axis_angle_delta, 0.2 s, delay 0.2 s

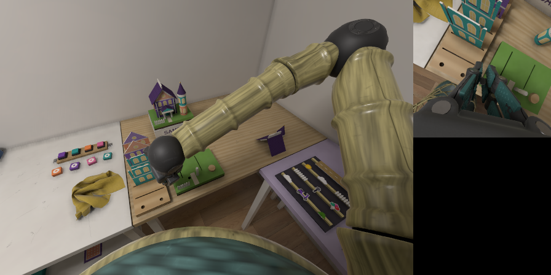R 420 177 120, 28 26 -93, 67 -74 0, 11. Base. Head 5 45. Camera 131 6 619, 71 6 -70, 8 -100 0

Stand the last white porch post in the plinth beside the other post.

position: 5.2 -6.0 -1.6; rotation: -0.11 0.01 -0.99 6.5; gripper: 0.7
